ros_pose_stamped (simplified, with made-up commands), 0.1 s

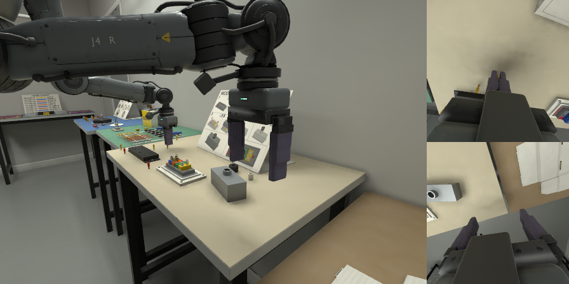R 268 -369 154, 0 0 -100, -14 -99 0, 94. L 420 284 39, 1 0 -100, 1 -100 0, 6. Base. Camera 2 -600 280, 59 77 -25, 79 -61 -2
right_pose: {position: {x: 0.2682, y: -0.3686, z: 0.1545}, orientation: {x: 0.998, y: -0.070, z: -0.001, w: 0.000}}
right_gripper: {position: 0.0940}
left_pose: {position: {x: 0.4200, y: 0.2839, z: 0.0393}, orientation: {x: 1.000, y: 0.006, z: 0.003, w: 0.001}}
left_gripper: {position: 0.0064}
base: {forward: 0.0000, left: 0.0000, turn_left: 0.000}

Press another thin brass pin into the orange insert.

right_pose: {position: {x: 0.2683, y: -0.3689, z: 0.1547}, orientation: {x: 0.998, y: -0.070, z: -0.001, w: 0.000}}
left_pose: {position: {x: 0.4169, y: 0.2729, z: 0.0733}, orientation: {x: 1.000, y: 0.006, z: 0.003, w: 0.002}}
left_gripper: {position: 0.0004}
